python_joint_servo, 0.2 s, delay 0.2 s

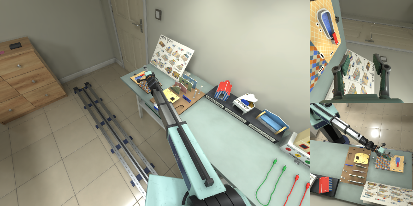R joints -22 79 149 149 -35 5 114, 944 377 123, 90 42 -11, 3 20 98, 60. Torso joints 618. Base. Camera 31 180 789, 64 8 -77, 13 -99 0
arm.servo_j([-0.386, 1.378, 0.149, 0.149, -0.610, 0.096, 1.998])
arm.gripper.move(0.060)
torso.move(0.618)
base.move(0.000, 0.000, 0.000)

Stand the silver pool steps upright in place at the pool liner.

arm.servo_j([-0.343, 1.350, 0.144, 0.144, -0.841, 0.316, 1.892])
